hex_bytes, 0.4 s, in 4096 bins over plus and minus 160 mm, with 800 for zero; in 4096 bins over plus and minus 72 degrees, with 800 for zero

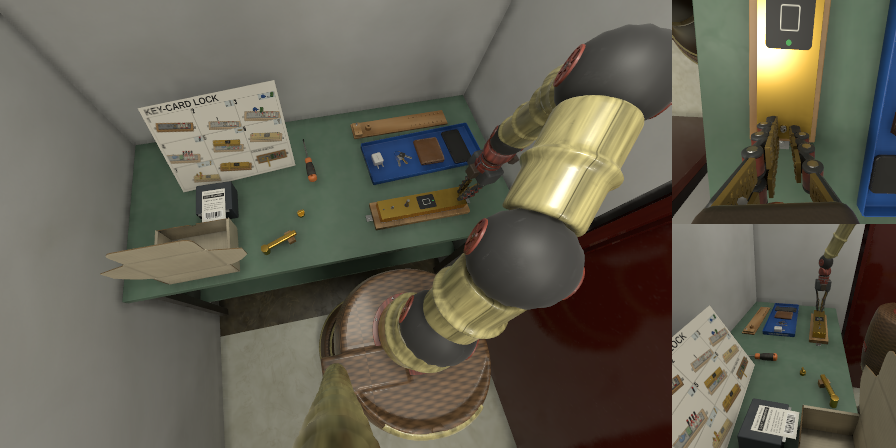R 432 865 478, 0 100 0, -29 0 96, 13. Base. Camera 939, 0 92 39, 100 0 0

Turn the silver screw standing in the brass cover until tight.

7FE8228017F87F953CE61800800800
